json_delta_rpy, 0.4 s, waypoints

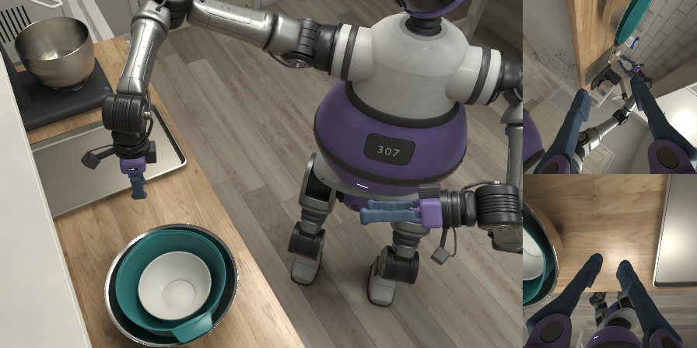R 484 -512 163, 9 -6 -99, -89 -46 -5, 23. L 463 -25 246, 8 -93 -35, 76 -17 63, 59. Camera 974 -87 970, -59 -18 -79, -29 96 0

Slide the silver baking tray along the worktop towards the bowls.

{"right": {"position": {"x": -79.3, "y": -90.0, "z": -30.0}, "rotation": {"roll": -3.5, "pitch": -1.1, "yaw": 5.9}}, "left": {"position": {"x": 47.1, "y": -59.0, "z": -31.4}, "rotation": {"roll": 7.9, "pitch": -14.2, "yaw": -2.9}, "grip": 0.47}}
